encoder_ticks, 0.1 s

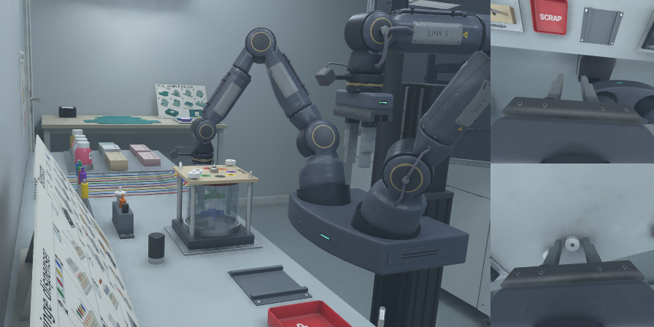R joints 13 26 -11 115 -24 34 12, 380 -345 17, 0 1 -100, -26 -96 -1, 42. L joints -43 -15 -40 105 -30 88 5, 309 340 280, 0 0 -100, 0 -100 0, 34. Torso joints 526. Base. Camera 838 1057 432, -39 -90 -19, -92 39 5
2198,2347,1918,3356,1774,2430,2182,42,1558,1879,1590,3243,1712,3051,2109,34,526,0,0,2048

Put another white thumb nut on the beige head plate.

2199,2348,1918,3355,1774,2430,2181,2,1558,1880,1589,3243,1712,3050,2109,34,526,0,0,2048
